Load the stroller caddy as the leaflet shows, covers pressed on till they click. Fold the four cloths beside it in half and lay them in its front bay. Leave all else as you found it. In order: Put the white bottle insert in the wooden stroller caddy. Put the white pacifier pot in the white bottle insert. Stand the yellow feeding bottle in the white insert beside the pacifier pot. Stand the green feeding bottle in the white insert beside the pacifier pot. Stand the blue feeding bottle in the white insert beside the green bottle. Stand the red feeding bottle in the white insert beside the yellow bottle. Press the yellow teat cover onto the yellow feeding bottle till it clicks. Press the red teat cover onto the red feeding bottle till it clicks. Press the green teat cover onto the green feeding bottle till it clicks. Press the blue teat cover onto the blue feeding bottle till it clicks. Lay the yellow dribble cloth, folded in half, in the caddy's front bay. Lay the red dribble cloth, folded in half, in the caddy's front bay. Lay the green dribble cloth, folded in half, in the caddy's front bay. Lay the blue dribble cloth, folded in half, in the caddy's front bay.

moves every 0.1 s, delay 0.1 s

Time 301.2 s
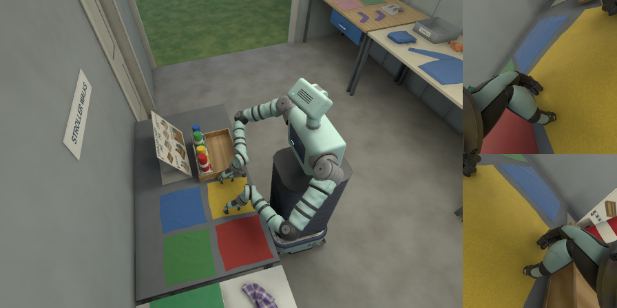C550 R473834472500600500402500483050t513508605i518571605m503571606e500775550 L481835424499600499598501518050t512492605i518430605m504430605e548779368

R501499500
R501500500
hold
hold
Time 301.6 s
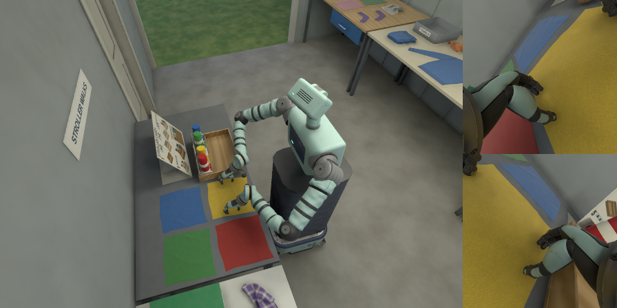C550 R473834472500600500402500483050t513508605i518571605m503571606e500775550 L481835424499600499598501518049t513492605i518430605m504430605e548779368

R500499500
Lt501501499
hold
Lm499499500
hold
R501500500
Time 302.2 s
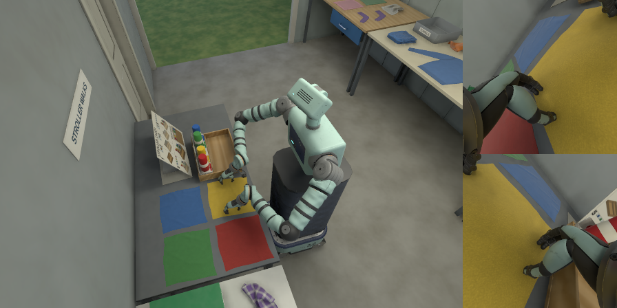C550 R473834472500600500402500483050t513508605i518571605m503571606e500775550 L481835424499600499598501517050t513492604i518429605m503429605e548779368

R501501500 L501502500m499500501
R501501500 Lt500500501
hold
R500500500
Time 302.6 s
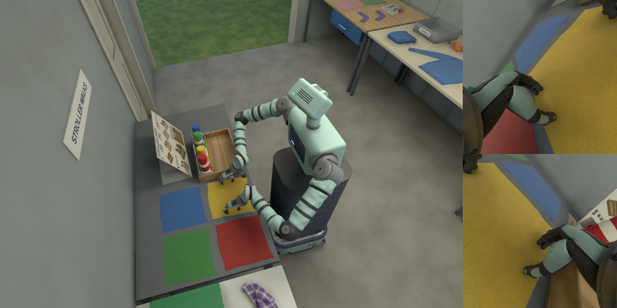C550 R473835472500600500402500483050t513508605i518571605m503570605e500776550 L481835424499600499598501517050t512492605i518429605m503429605e548779368

R500501500 L501502500
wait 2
Lt501501500
R501501500 Lm500499500
hold
L502501500
Rm501501500
L501501500t501501500
hold
Rt500500499
hold
Rt500505500i500494501m500495501 Lt500496500i500505500m500505500
Rt500506500m500495500 L501502500
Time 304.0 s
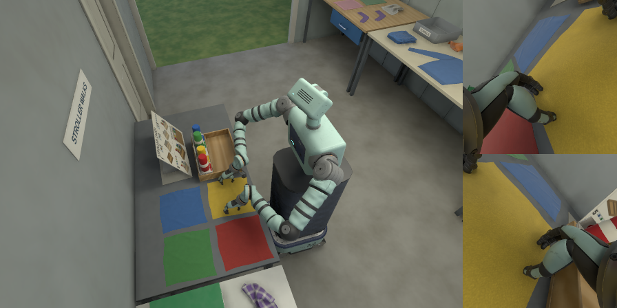C550 R473835472500600500401500483050t513508604i518571605m504571605e500776550 L481835424499600499598501518050t512492605i518430605m503429605e548779368

R501501500 Lt500495500i500505500
Rt500505500i500495500m500495500 Li500505500m500505500
Rm500495500 Li500505500m501500500
Rt500504500m500495500 Lt501500500i500505500
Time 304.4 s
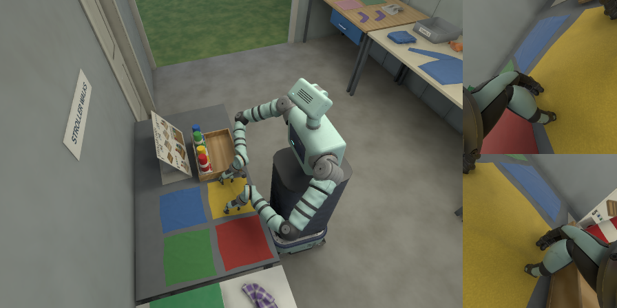C550 R473835472499600500402499483041t513512604i517567606m504565605e500776550 L481835424499600499598501518046t512492605i518435605m503431605e548779368

Rt500504500i500499499m500495500 Li500505500m500499500
Rt500505500m500495500
Rm500495500 Li500506500
Rm500495500 L502501500t500493500i500505499m500502500
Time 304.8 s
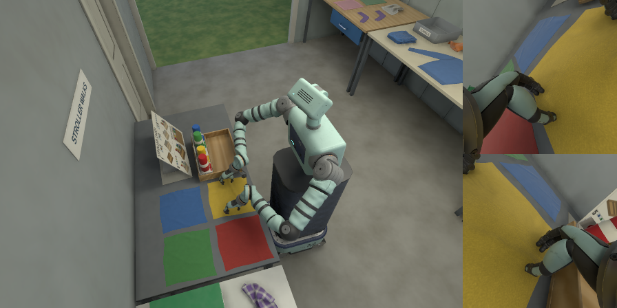C550 R473835472500600500402500483037t512513605i517566605m504560605e500776550 L481835424499600499598501518046t513492605i518436606m503430605e548779368

Rt500505500m500495500 Lt501480497i499513497m500507499
Rt500505500m500499500 L502502501t502468493i499521494m500511498
Rt500505500 L501502500t503465490i499521493m500513497
Rt500506500 Lt503472490i500516495m500512498
Rm500499500 Lt502485494i500511497m500511498
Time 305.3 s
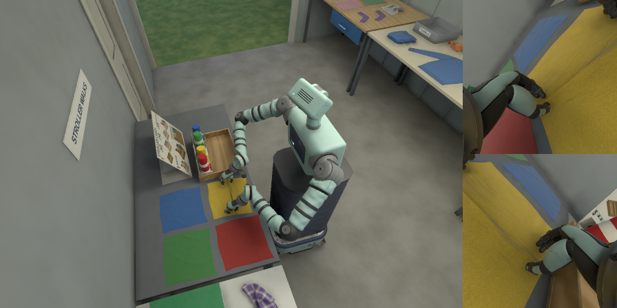C550 R473835472500600500402500482035t512515605i517566605m503560606e500776550 L481835424499600499598501518006t514466600i517455601m504440603e548779368

Rt501503500 L501500501i500512496m500509499
Rt501514497i500492499m500495498 L501501501t502487494i499514494m500508498
Rt503526492i500484497m500490497 Lt502485493i498515494m500507499
Rt504535486i500479495m500487496 L501501500t503485492m500506499
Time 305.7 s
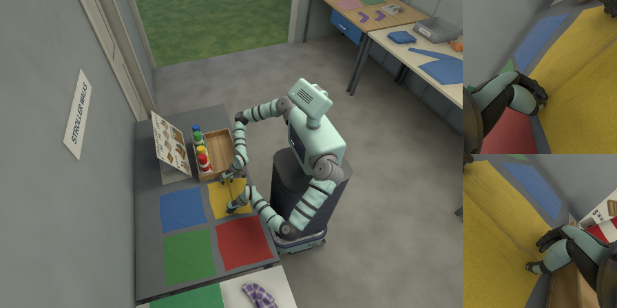C550 R473835472500600500402500482029t512519605i517562604m503558605e500776550 L481835424499600500598501518000t512461599i518457602m503451602e548780369

Rt503528488i500483496m500490497 L501502499t504485493i498516493m501506499
Rt502515493i500489497m500492498 Lt505484492i499516492m501507498
Ri499489497m501493498 Lt505483491i499516492m501508498
R501501500t502514494i499488496m501492498 L502502500t505482491i498516492
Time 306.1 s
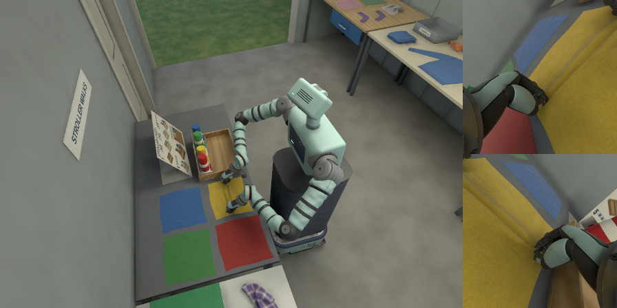C550 R473836472500600500402500483000t515541598i518551603m503549603e500776550 L481835424499600499598501518000t511460600i518460603m504452603e548780368

Rt502515493i499487495m501492498 Li498517491m500508497
Rt502516492i499486494m500491497 Lm500509496
Rt502516491i499484493m500490496 L501502500t506481490i498516492
Rt502517491 Li498515492m500510496
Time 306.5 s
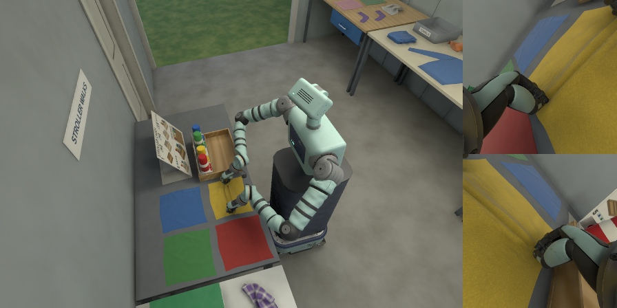C550 R473836472499600500402499483000t514541599i517551604m504548604e500776550 L481835424499600499598501518000t510459600i517463602m503453603e548780369

Rm500490496
Lt506481489i498515491m501510496
Ri501483493
hold
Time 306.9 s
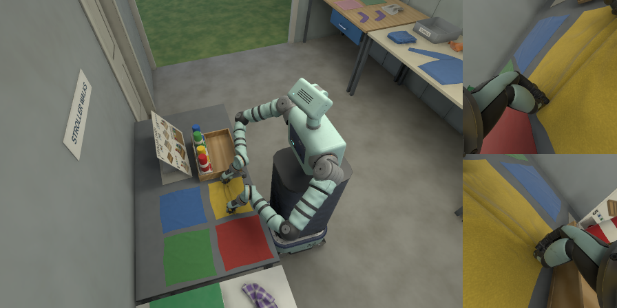C550 R473836472499600500402499482000t514541599i516551604m503547604e500776549 L481835424499600499598501518000t510459600i517466602m503453604e548780369

Rm501490496 L501501500
Ri500482493 L501501500
Rt502518490 L501502500
Rm500490495
Rt502519489m500489495
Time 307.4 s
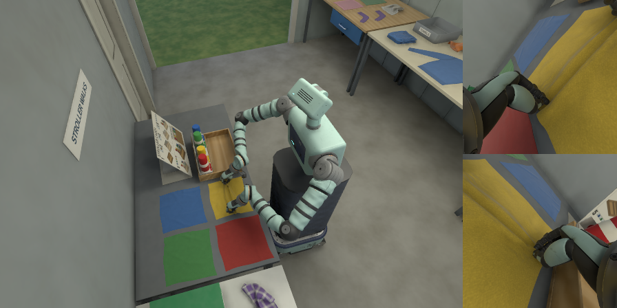C550 R473835472499600500402499483000t514541600i519550604m504547604e500776550 L481835424499600499598501518000t510459600i517466602m504454604e548780368

Ri497483492
Rt503520489
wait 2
Rm501488495
R501500501 L501499500
R501497501 L501496500
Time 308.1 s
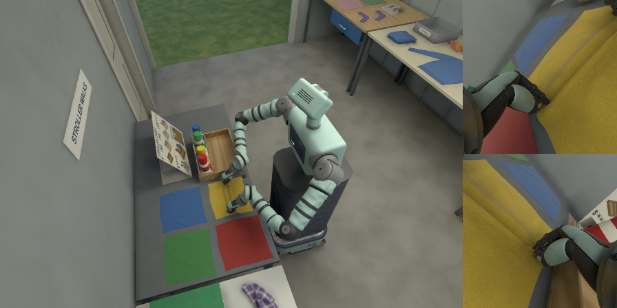C550 R473835472499600500402499483000t513541601i519549604m504547605e500776550 L481835424499600499598501518000t510459600i517466602m504454604e548780368

R501494500t503520488 L501492500
R501490500i498482492m500488494 L501489500
R502488500 L501488500
R502486501 L501487501
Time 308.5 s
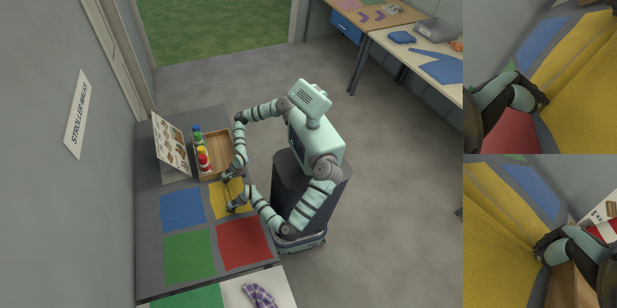C550 R473833472500600500402500483000t513541601i518549604m505546605e500775550 L481833424499600499598501518000t510458600i517467602m504454604e548779368

R501485500t504521488 L501486500
R501486500 L501485500
R501489500 L501488501
Ri499481491m499488493
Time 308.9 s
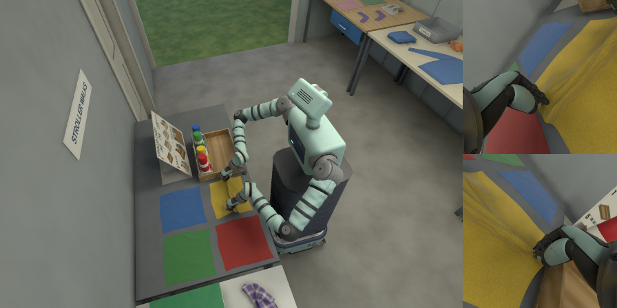C550 R473827472500600500402500483000t513541601i517549605m505546606e499773551 L481827424499600499598501518000t510458600i517467602m504454604e547777367

L501498500
Rt504522487
Rm503488494 Lm500510495
R500499501
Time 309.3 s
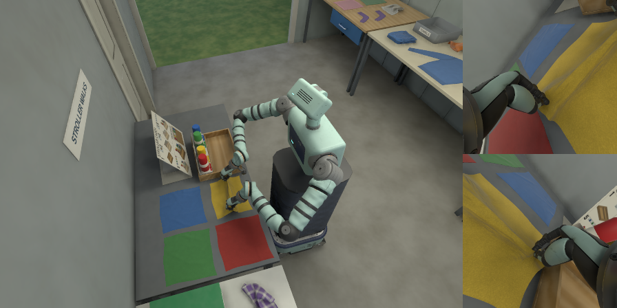C550 R473826472500600500402500483000t512543600i520546604m501544605e499772551 L481826424499600499598501518000t510458600i517467602m504454604e547776366

hold
Rt504520488m504488494 Lm501508497
Lt506482490
hold
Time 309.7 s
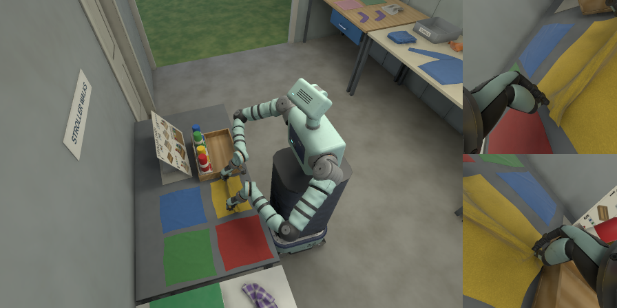C550 R473826472500600500402500483000t512544600i520546604m501544605e499772551 L481826424499600499598501518000t510458600i517468601m503456604e547776367

Ri496483492 Li499511493
Lt506481489m502508495
Rt505520487
Rt504521487m504488493 Lt506482490i499510494m501508496
Lt504489494i500506497m499506497
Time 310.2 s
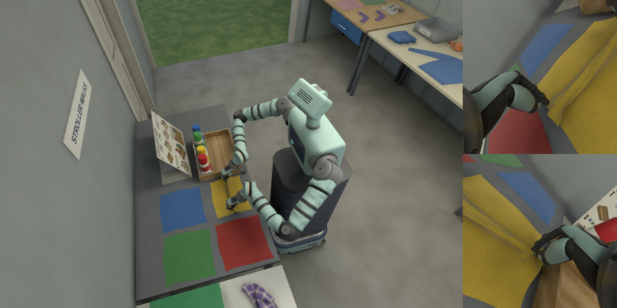C550 R473826472500600500402500483000t512543601i521546604m501544606e499772551 L481826424499600499598501518000t510457600i517468601m505455604e547776367

Lt502496498i501501500m499503499
Lt501504501i503496502m499500501
Lt501506502i503494502
Li501496502m500499501
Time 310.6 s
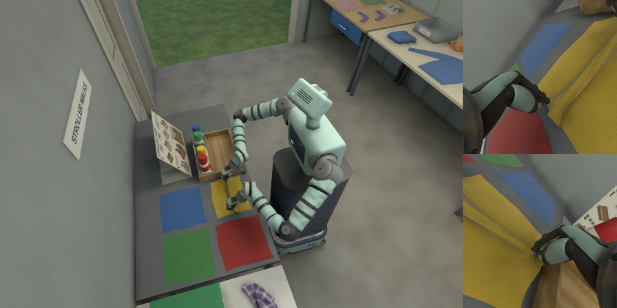C550 R473826472500600500402500483000t512543601i521546604m501544606e499772551 L481826424499600499598501518000t511459600i519464603m503455605e547776367

Lt500505502i501496502
L503499501t499514504i502489504m499490502
L505499502t499530504i503474505m499480502
L505499503501499499500t500536502i502464503m500472501
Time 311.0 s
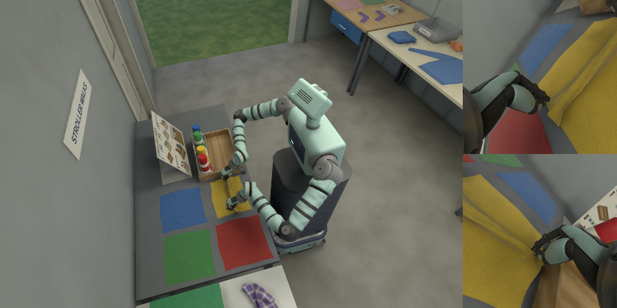C550 R473826472500600500402500483000t512543601i521546604m501544606e499772551 L482826424499600499598501518001t510467603i521456606m503449607e548776366

L505499503t501528499i500473500m501479499
L505499502500499500500t501516499i499482498m501484498
L505500502t501507499i497491497
L505500503500499500500t501503500
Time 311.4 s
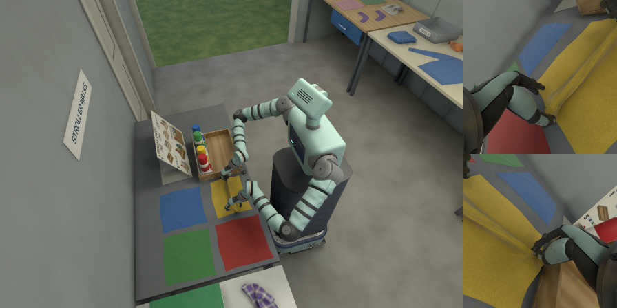C550 R473826472500600500402500483000t512543601i521546604m501544606e499772551 L484826425500600500598500519060t510498604i521427608m503423606e548777367

L505499502500498500500i498496498
Lt501501501i499497499
hold
Lt501500500i499499499
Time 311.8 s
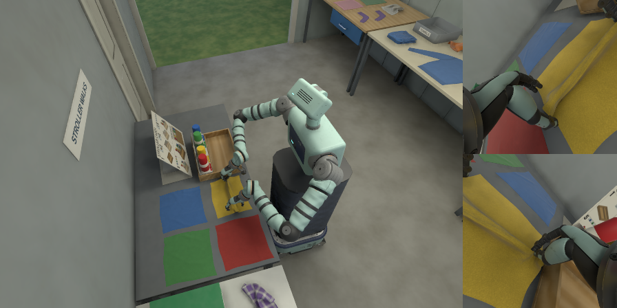C550 R473826472500600500402500483000t512543601i521546604m501544606e499772551 L485826426500600500598500521067t512501604i519421606m503420606e548778367

Lt501500500
hold
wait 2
L501503501
L501508501
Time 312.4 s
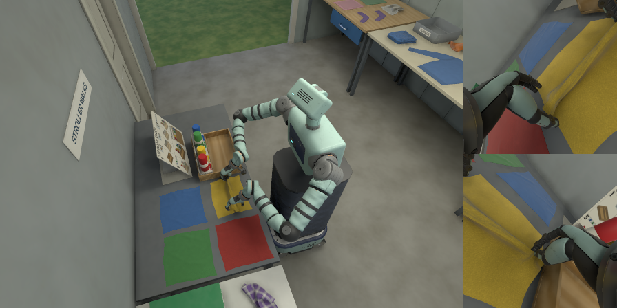C550 R473826472500600500402500483000t512543601i521546604m501544606e499772551 L485827426500600500598500521068t512501604i518420605m503420606e548778367

L502509500e500501501
L502509500
L501509500
L501508500
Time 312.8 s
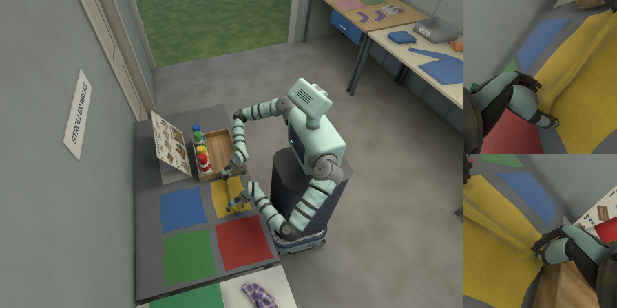C550 R473826472500600500402500483000t512543601i521546604m501544606e499772551 L485832426500600500598500521068t512501604i518420605m503420606e549780368

L501504501
hold
hold
hold
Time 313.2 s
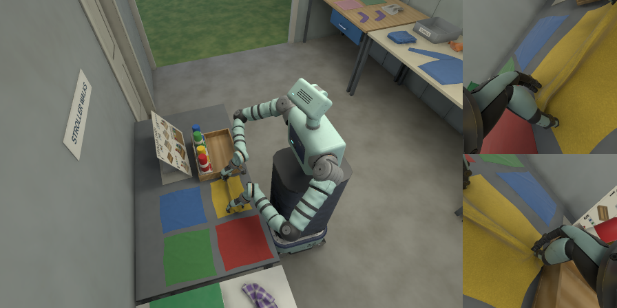C550 R473826472500600500402500483000t512543601i521546604m501544606e499772551 L485833426500600500598500521068t512501604i518420605m503420606e549780368

hold
L501499500
L501500500
L501501500
L501501500
L501501500
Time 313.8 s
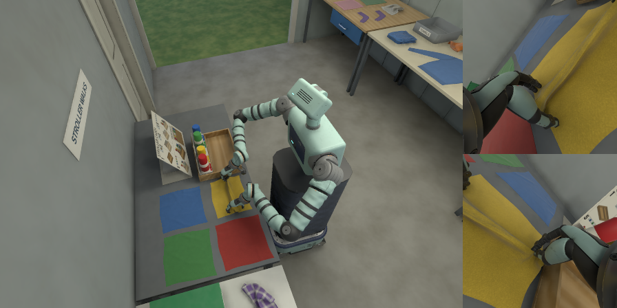C550 R473826472500600500402500483000t512543601i521546604m501544606e499772551 L485834426500600500598500521068t512501604i518420605m503420606e549781368

L501501501
L501501501
Lm501500500
L501501500
hold
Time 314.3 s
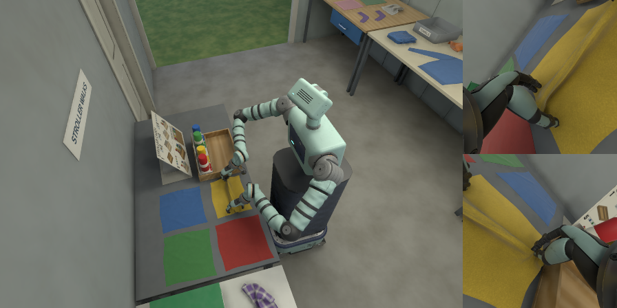C550 R473826472500600500402500483000t512543601i521546604m501544606e499772551 L485835426499600500598501521068t512501604i518420605m503421605e549781369

hold
L502501501
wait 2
L501499500t500498500i500502500m501502500
Lt500492500i500508500m500507500
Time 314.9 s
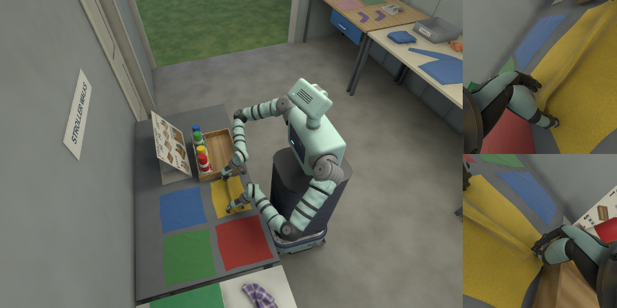C550 R473826472500600500402500483000t512543601i521546604m501544606e499772551 L485835426499600500598501521068t512501604i518421605m503420605e550781368

Lt500487500i500513500m500512500
Lt500487500i500513500m500513500
L502499501t500488500i500511500m500512500
Lt500496500i500505500m500511500
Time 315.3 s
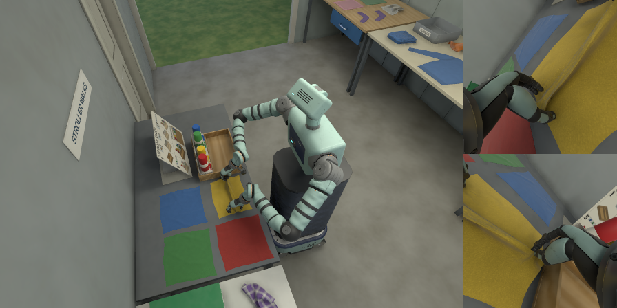C550 R473826472500600500402500483000t512543601i521546604m501544606e499772551 L485835426500600500598500521041t512487604i518435605m504431605e550781368

Lt500497500i500504500m500505500
Lt500497500m500505500
Li500502500m500501500
Lt501491498i499506499m500503499
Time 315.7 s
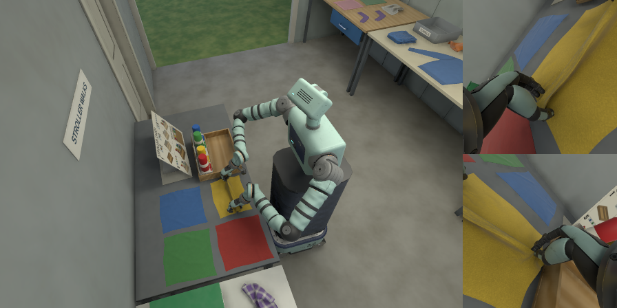C550 R473826472500600500402500483000t512543601i521546604m501544606e499772551 L485835426500600500598500521034t512484605i518439605m503436605e550781368

Lt502485497i499511498m500506499
Lt501485497i500511498m500507499
Lt501491499i500507499
Lt500499500i500502500m500503500
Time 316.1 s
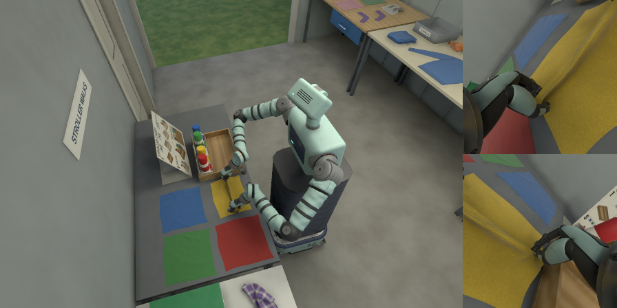C550 R473826472500600500402500483000t512543601i521546604m501544606e499772551 L485835426500600500598500521012t514470602i517449603m504442604e550781368

Lt500503501
Lt499504501i500499501m500502501
Lt499504501i500498501m500501501
hold
Lt500502501m500501500
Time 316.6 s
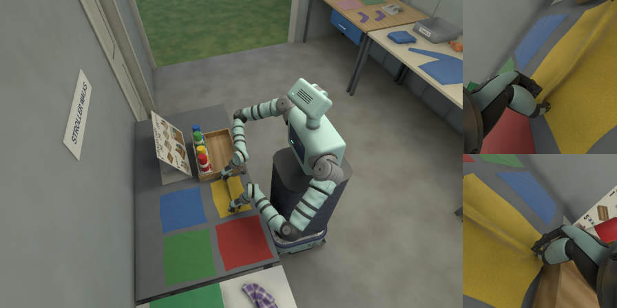C550 R473826472500600500402500483000t512543601i521546604m501544606e499772551 L485835426500600500598500521015t513474604i517448604m504444605e550781368

Lt500502501
L501498500t500497500i500502500m500502500
L501496500t501491498i500506499m500504499
L501495500t501486495i500509497m500506498
Lt501488496i500508497m500505498
Li500506498m500504499
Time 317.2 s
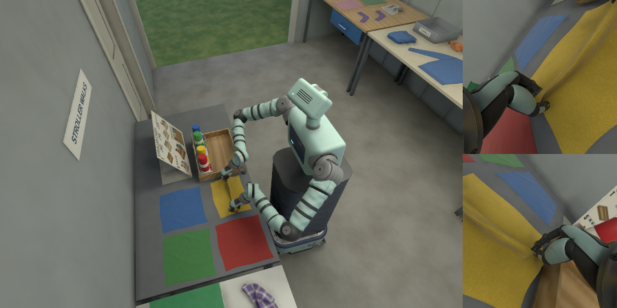C550 R473826472500600500402500483000t512543601i521546604m501544606e499772551 L485834426500600500598500521002t514466601i517454603m504448604e550781368

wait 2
Lt501493498i499506498m500502500
hold
Lt501492497i499507498
Lm500502500
Lt501491497i500508498
Li500508497
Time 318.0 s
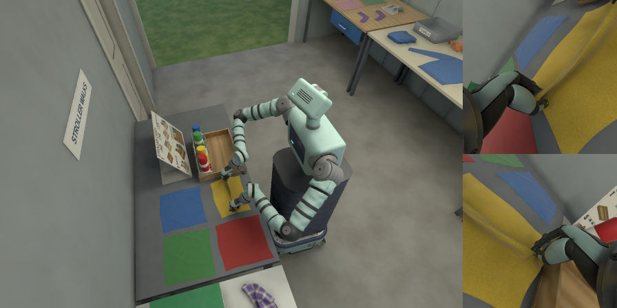C550 R473826472500600500402500483000t512543601i521546604m501544606e499772551 L485834426500600500598500521000t513465602i517454604m504453603e550781368

Li500508497m500502500
Lt501490496i500509496
hold
Li499509497m500502499
L500495500
L500492500t501489496
L499491500
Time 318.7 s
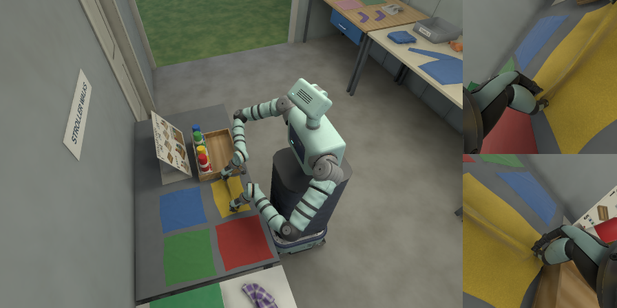C550 R473826472500600500402500483000t512543601i521546604m501544606e499772551 L485833426500600500598500521000t513465603i517455605m503454604e549780368

L499491499i500509496m500502499
L500490499
L500491500
hold
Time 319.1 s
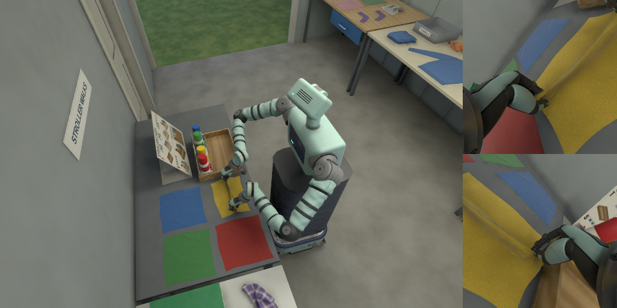C550 R473826472500600500402500483000t512543601i521546604m501544606e499772551 L485829426500600500598500521000t513465603i518455605m503454603e549779367

hold
hold
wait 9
R502492500500499500500 L501493500
R502485501 L501487500
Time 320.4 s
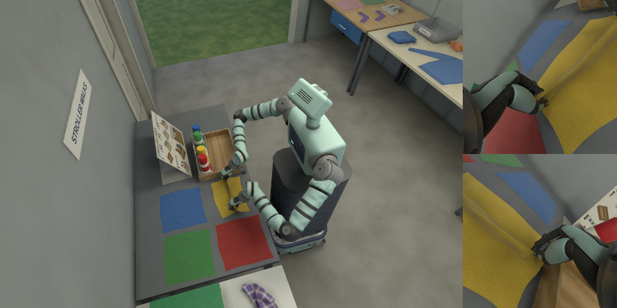C550 R473826472500600500402500482000t512543601i521546604m501544606e498772551 L485828425500600500598500521000t513465603i518455605m503454603e548778367

R502483501500498500500 L501485500500499500500
R502483500i496483491 L500486501
R502483500500498500500 L500486501
R502483501 L501486500
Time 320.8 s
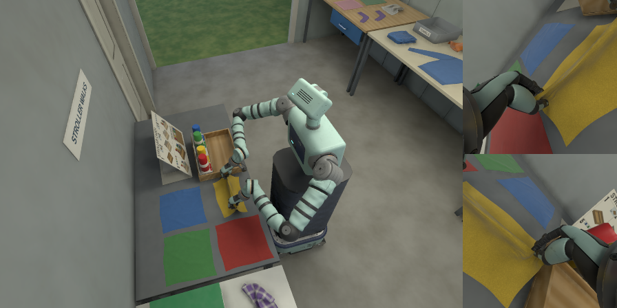C550 R473819472500600500402500480000t512544601i519546604m501544606e497768552 L484823425500600500598500522000t513465603i518455605m503454603e547776367

R501484501500499500500i498482491m504487493 L501486500500499500500
R502484500501498500500 L501485501
R502482501 L501482501e494490498
R502479501t505519488m504486492 L502480501
